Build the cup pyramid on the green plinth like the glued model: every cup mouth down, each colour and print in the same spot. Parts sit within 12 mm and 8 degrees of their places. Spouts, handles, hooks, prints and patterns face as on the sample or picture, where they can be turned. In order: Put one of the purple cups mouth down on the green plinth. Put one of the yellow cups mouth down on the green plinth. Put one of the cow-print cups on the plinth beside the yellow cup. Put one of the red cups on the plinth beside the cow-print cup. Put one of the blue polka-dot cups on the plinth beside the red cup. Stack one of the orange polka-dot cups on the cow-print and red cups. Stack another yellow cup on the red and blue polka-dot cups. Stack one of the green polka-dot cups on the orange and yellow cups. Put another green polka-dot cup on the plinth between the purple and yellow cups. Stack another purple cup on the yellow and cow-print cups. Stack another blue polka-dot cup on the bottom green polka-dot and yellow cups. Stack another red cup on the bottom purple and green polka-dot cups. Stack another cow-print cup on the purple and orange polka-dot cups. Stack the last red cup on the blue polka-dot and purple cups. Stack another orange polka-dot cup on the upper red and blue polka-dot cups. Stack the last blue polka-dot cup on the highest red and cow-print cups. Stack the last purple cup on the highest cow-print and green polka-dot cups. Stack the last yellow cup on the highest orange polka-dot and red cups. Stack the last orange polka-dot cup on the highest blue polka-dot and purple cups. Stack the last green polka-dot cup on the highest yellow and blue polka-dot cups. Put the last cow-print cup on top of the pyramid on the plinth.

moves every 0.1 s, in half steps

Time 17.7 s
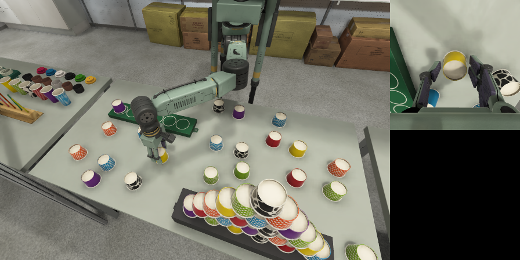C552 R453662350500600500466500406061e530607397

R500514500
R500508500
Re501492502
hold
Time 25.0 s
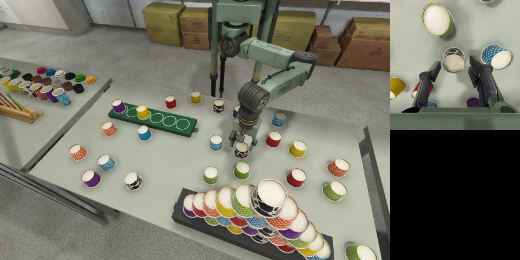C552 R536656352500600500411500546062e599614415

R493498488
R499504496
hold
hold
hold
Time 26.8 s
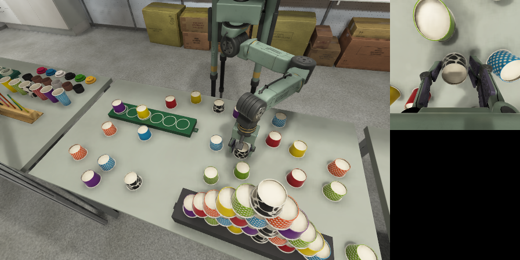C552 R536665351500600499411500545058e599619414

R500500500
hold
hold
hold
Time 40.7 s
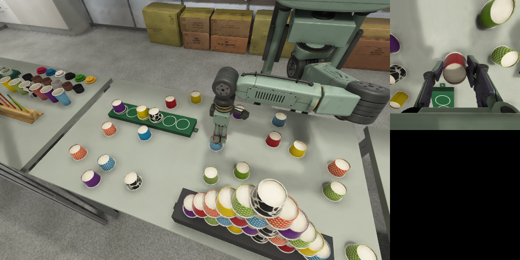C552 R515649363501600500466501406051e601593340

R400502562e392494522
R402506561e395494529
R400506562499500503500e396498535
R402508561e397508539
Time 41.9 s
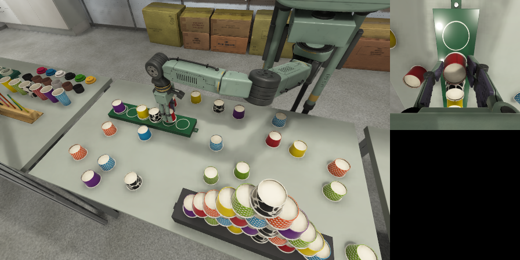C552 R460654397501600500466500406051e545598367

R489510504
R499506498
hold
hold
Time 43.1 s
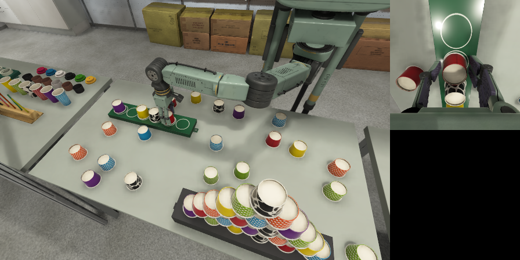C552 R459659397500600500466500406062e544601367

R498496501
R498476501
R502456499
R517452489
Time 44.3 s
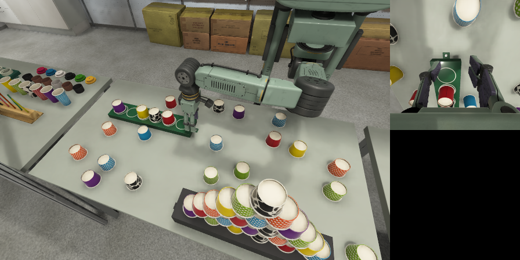C552 R491651377499600500466499406062e573593348

R596518438e602506459
R585520444e591510468
R576520448e583512475
R563518458e571510483
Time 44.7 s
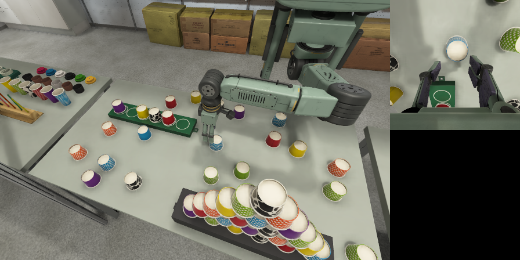C552 R506654367499600500466500406062e593595341

R546514469
R526510483
R509508494
hold
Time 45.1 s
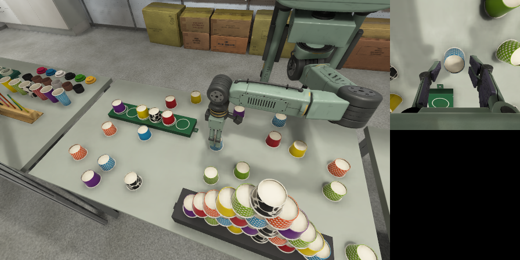C552 R512656363500600500466500406062e600596339

R498502501
hold
hold
R504510499
R506520500
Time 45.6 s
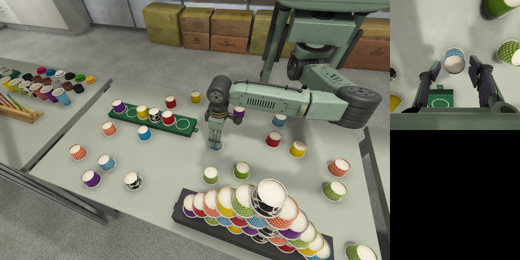C552 R513658363500600500466500406062e600597339

R506528500
R503530501
R503528501
R500522500
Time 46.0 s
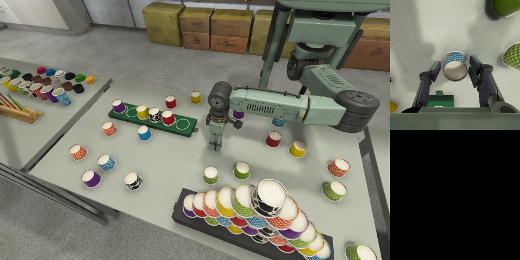C552 R514664363500600500466500406062e600600338

R500514500
R500508500
hold
hold
R500500500500500500488
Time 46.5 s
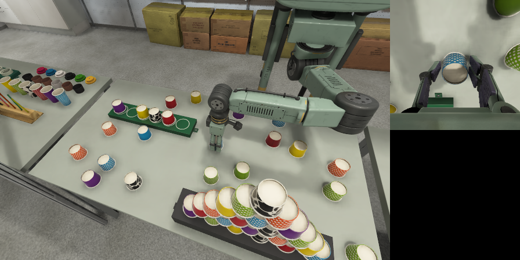C552 R514665363500600500466500406062e600601338

hold
hold
hold
hold
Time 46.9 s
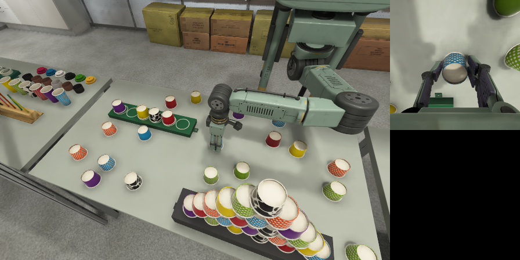C552 R514665363500600500466500406055e600601338

hold
R500498500
R500490500e501492502
R496482501e499488503
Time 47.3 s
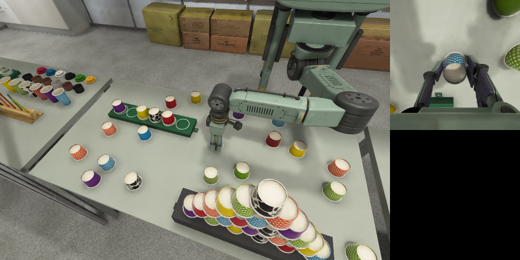C552 R514664363500600500466500406051e600601338

R485474510e483482507
R468472523e465484510
R450470537e445484513
R439470548e430484519
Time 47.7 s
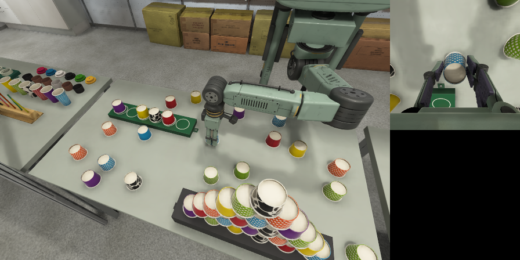C552 R508659367500600500466500406050e594597340

R429472554e419486524
R424478558e415490530
R422484557e415492534
R422492559e416498538
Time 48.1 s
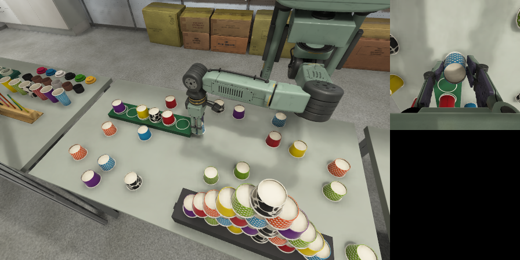C552 R492654378501600500466500406050e576595346

R425498556e421502538
R429502554e428504540
R442504543
R455506533
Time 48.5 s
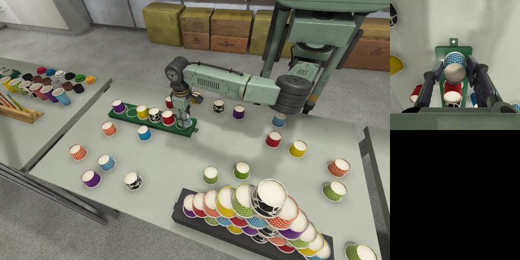C552 R478654389501600500466500406050e561596354

R475508519
R490510508
hold
hold
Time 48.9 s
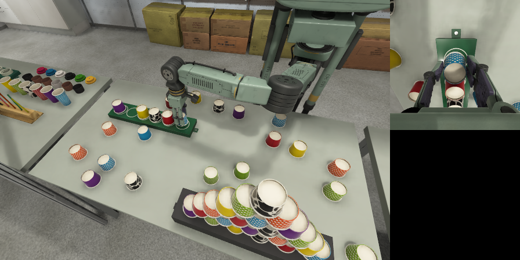C552 R475656392500600500466500406050e558597356

hold
R500510500
R502518499
R501518497
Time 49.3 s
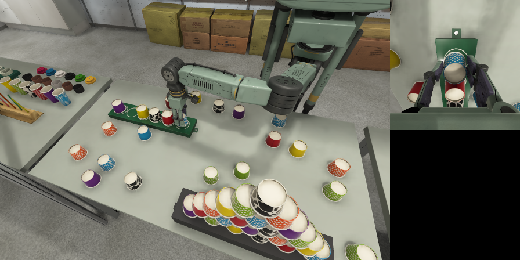C552 R475657392500600500466500406050e558598355

R501512497500500500512
R500506500
hold
hold
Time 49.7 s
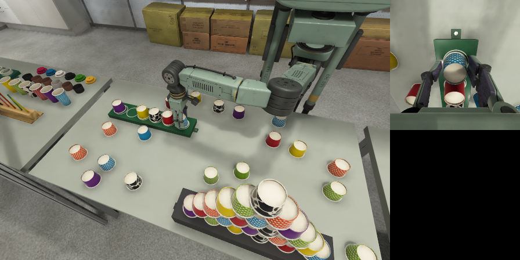C552 R475659391500600500466500406058e558599355

R500496500
R500476500
R504456499e506476504
R520450492e522470496
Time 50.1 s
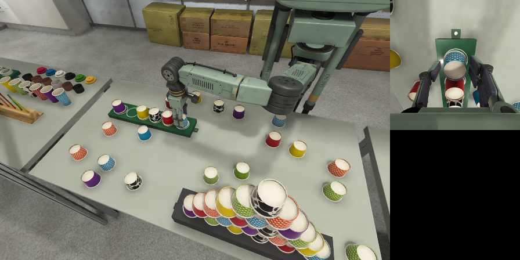C552 R475655391500600500466500406062e558597355

R539458484e541472484
R562468473e561478469
R579480466e575486461
R592488461e591490457
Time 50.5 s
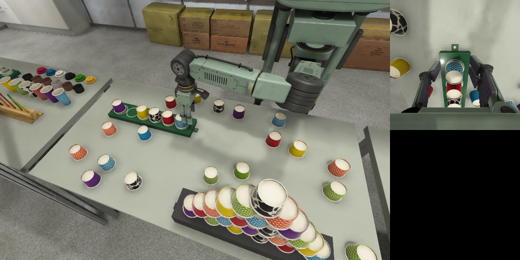C552 R487647386500600500466500406062e570592350

R602494459e600492460
R610498456e610494462
R610500456e612500468
R607504455e613508474
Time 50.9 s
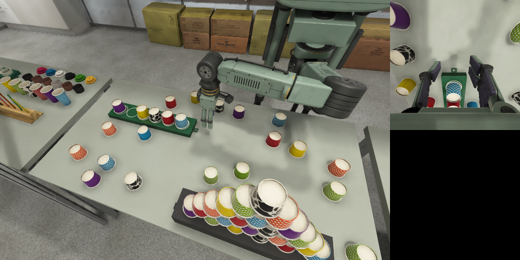C552 R508647378499600500466499406062e592591342

R609508454e617510481
R610508456e618514489
R611508455e623516496
R611510454e623522505
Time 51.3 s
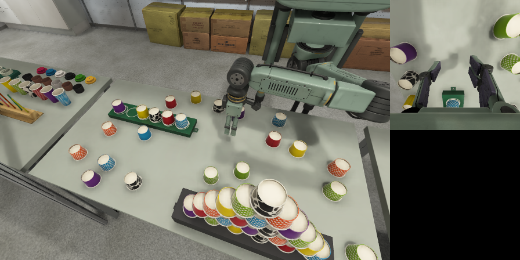C552 R531648369499600500466499406062e617593340

R609510454e621526512
R609510454e623528522
R607508455e620528530
R609510454e617532539
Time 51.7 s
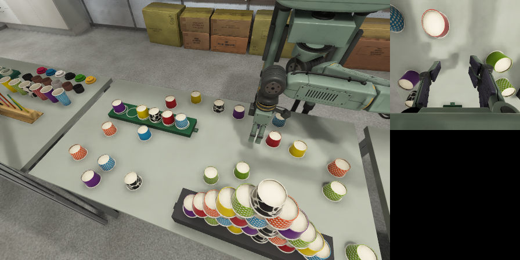C552 R551650361499600500466499406062e642599344

R609510454e612532548
R611510455e608536556
R610508456e603530564
R609508454e596504578
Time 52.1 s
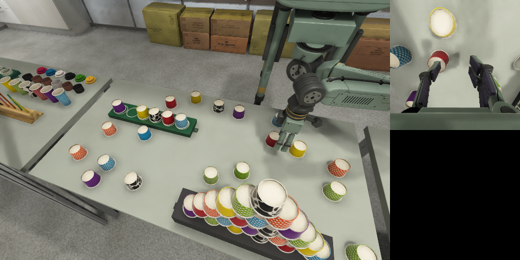C552 R576652351499600500466500406062e665606356

R609508454e590498585
R607508455e577512579
R609510454e567508581
R609508454e557492583
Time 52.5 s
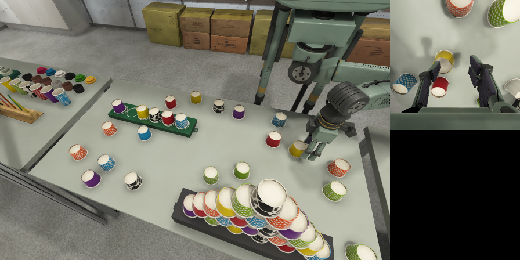C552 R595653343499600500466500406062e682608373

R606506458e548496576
R598508461e537514561
R588510462e527520547
R572508469e521516537
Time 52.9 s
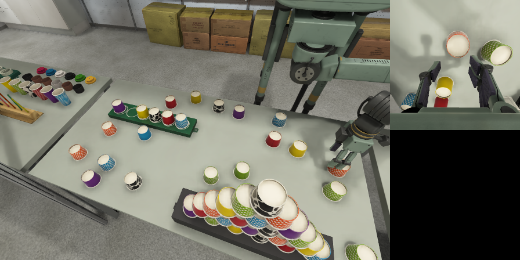C552 R619655333499600500466500406062e690609387

R554508478e512510523
R528508489
hold
R497502499
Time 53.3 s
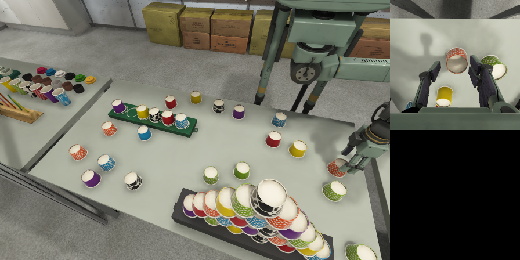C552 R626657330500600500466500406062e692611390

hold
hold
hold
R502504495
R504510490
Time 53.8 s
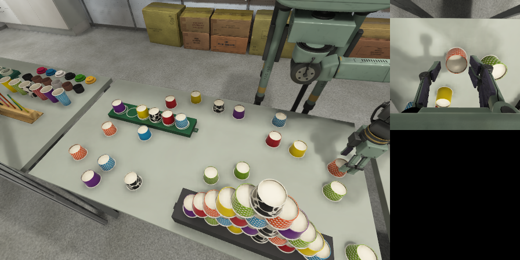C552 R626657330500600500466500406062e692611390

R503524490
R500536496
R500536500
R500524500
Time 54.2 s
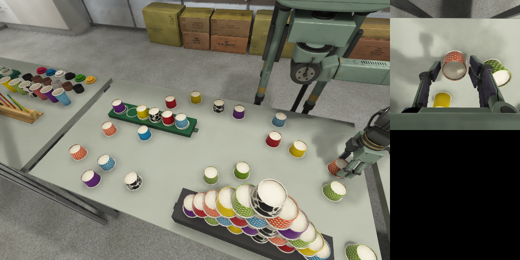C552 R626663329500600500466500406062e692615389

R500514500
R500508500
R500504500
hold
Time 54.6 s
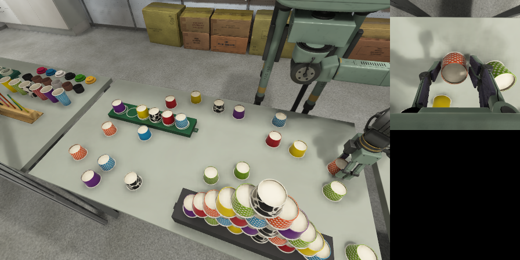C552 R626665329500600500466500406062e692616389

R500500500500500500488
hold
hold
hold
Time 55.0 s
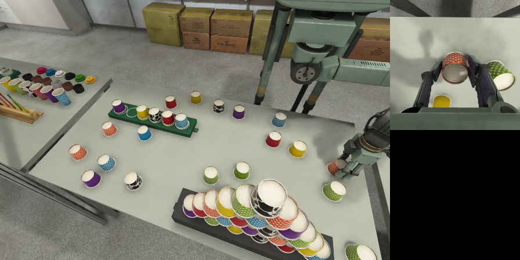C552 R626665329500600500466500406056e692616389

hold
hold
R500500500
R500492500
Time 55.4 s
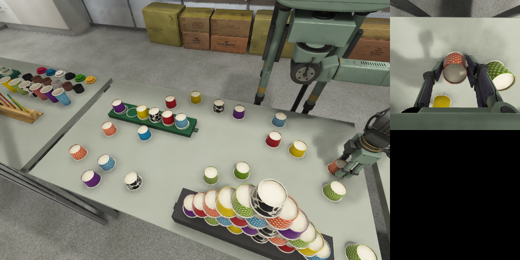C552 R626665329500600500466500406052e692616389

R496482501
R479470506e494476491
R458464513
R431456521
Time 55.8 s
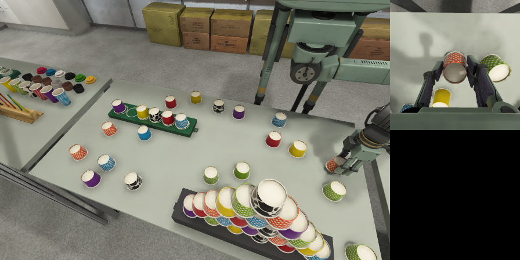C552 R622660330500600500466500406051e691612387

R414454528e467464449
R403456532e457456442
R398460536e453454441
R395466538e445458438
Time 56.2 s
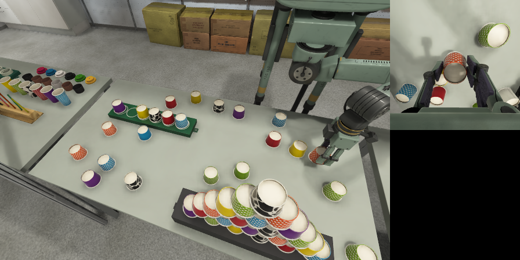C552 R606652335501600500466500406051e683604376

R392474541e438458436
R390482544e431462435
R390486544e423464436
R392490543e418466440
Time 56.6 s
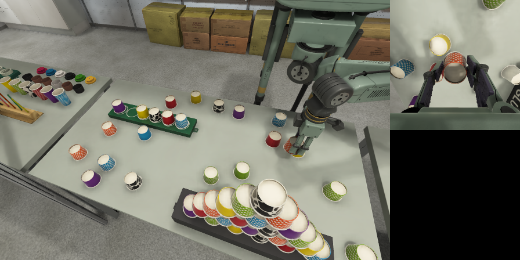C552 R581646345501600500466500406051e669595362

R391492546e408466442
R389494546
R393496545e394500439
R391496546e389506443
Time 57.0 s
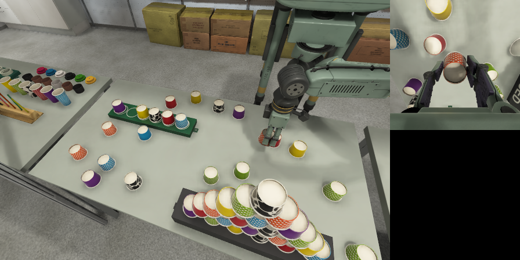C552 R561645353501600500466500406051e648590350

R391498546e387500455
R392496548e378510458
R392496548
R393498545
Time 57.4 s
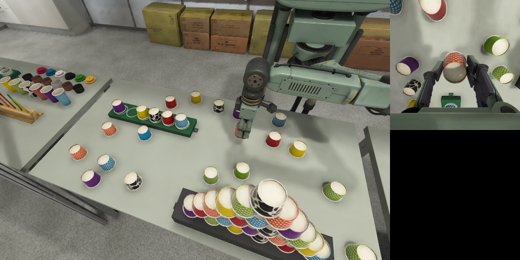C552 R539644363501600500466500406051e623591341

R391498546
R394496547
R391496546e379516505
R393496545
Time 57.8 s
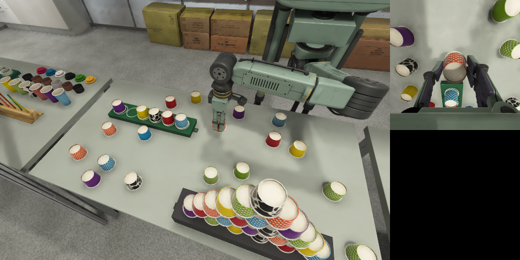C552 R513643373501600500466500406051e597591341

R391498546
R392496548
R394496547e394500542
R393496545e399498549
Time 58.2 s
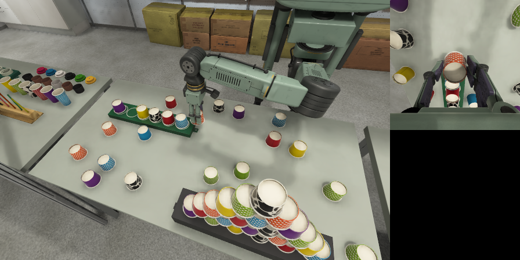C552 R491643383501600500466501406051e573593348

R392498543e402500556
R391498546e405506564
R391498546e404510573
R396498542e412512576
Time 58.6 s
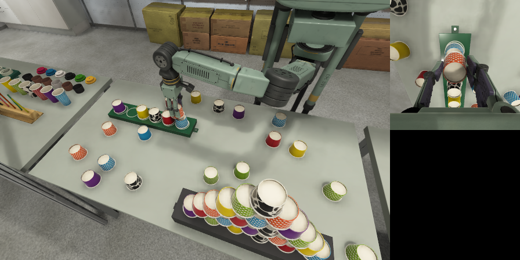C552 R472642392501600500466501406051e552594362

R403500539e422512579
R420502532e438510570
R440506522
R467506509
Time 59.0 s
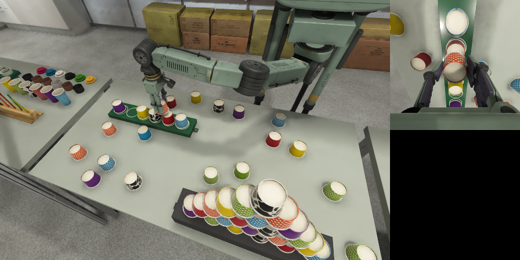C552 R452643400501600500466501406051e538596377

R489508500
R499504496
hold
hold
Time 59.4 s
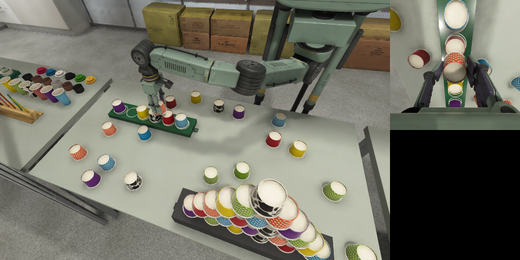C552 R451644400500600500466500406051e537597378

hold
R499510498
R499518498
R500520500
R500512500500500500511
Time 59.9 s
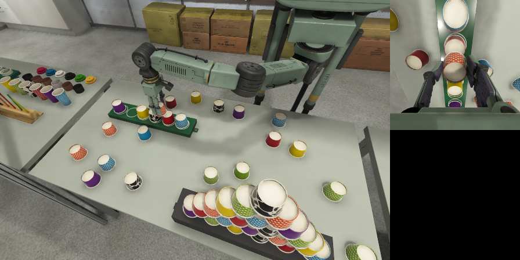C552 R451646400500600500466500406051e537598377

R500506500
hold
hold
R500494500
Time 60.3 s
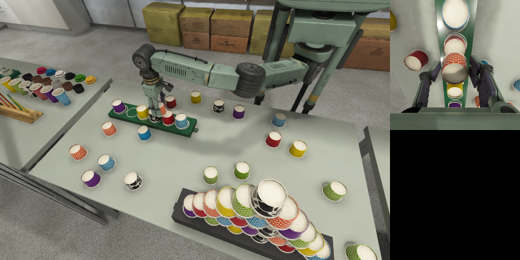C552 R451647400500600500466500406062e537599377

R500476500
R503456503
R516452513e510472503
R530462527e518472491
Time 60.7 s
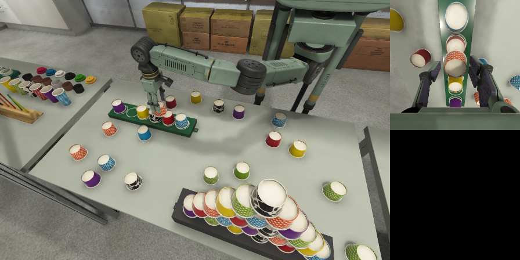C552 R452640401500600500466500406062e537596378

R547474542e526474479
R557486551e529480471
R568502561e530486468
R571516564e527490472
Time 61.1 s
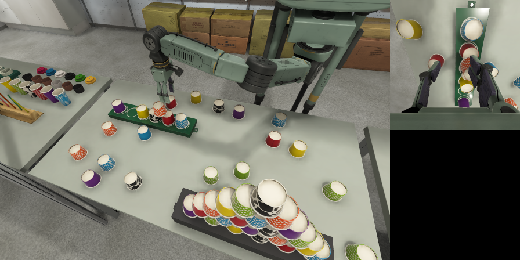C552 R463637411500600499466499406062e543591372

R574528567
R574536567502500499500
R572544568
R569548565e508506488
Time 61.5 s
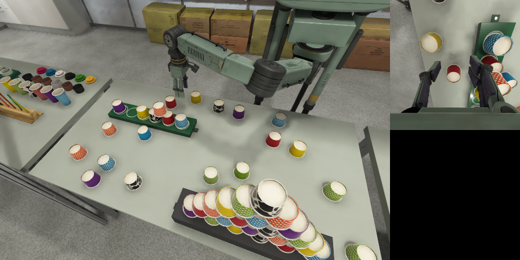C552 R478644425499600500466499406062e547591368

R563550561e504504494
R556546553e499504498
R546542544
R533534534
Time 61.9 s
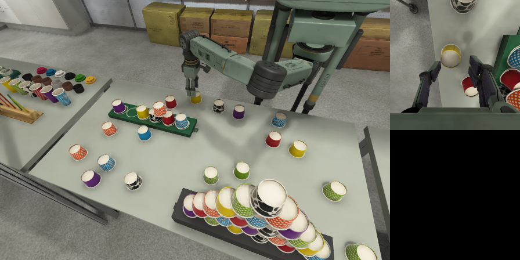C552 R489653436499600500466499406062e548592367

R516522519
R503512507
hold
hold
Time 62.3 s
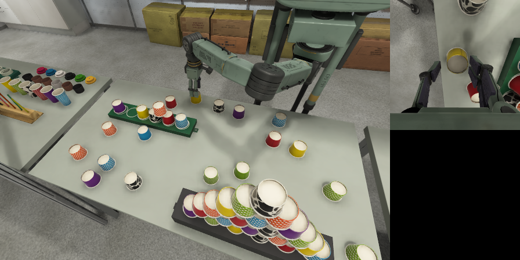C552 R491657439500600500466500406062e547594367

hold
R501502493
R504508488
R504524490
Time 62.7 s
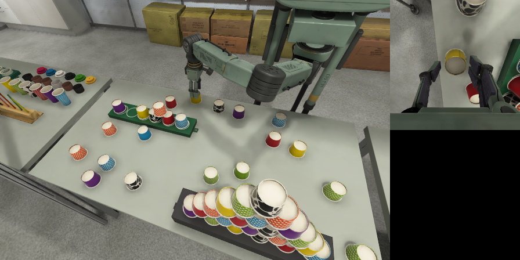C552 R492658437500600500466500406062e547594366

R500538496
R500536500
R500526500
R500512500
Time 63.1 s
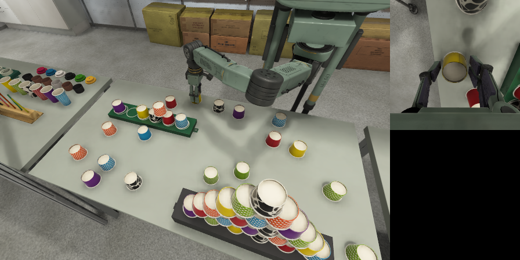C552 R492664437500600500466500406062e547597365

R500508500e499498503
hold
hold
hold
R500500500500500500488
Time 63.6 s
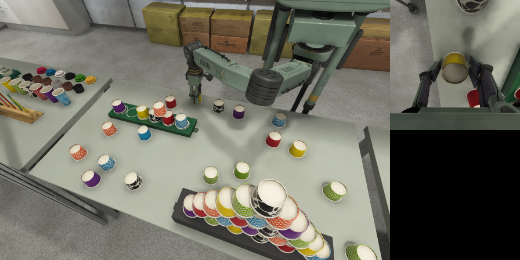C552 R492665437500600500466500406062e547597365

hold
hold
hold
hold
